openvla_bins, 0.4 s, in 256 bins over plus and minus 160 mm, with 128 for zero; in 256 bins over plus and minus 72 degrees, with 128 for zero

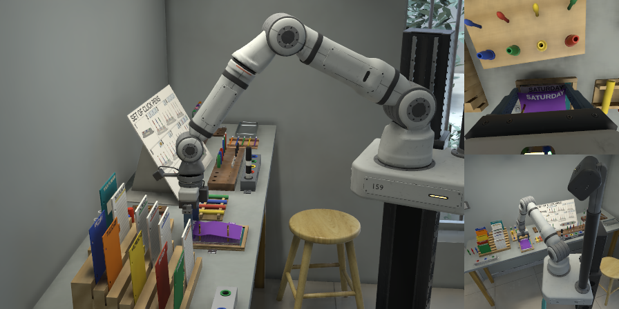R -108 195 1666, 1 96 27, 10 -27 96, 94. Base. Camera 1531, 0 -95 -32

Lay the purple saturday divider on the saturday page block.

128 128 128 128 128 128 255 128 128 128
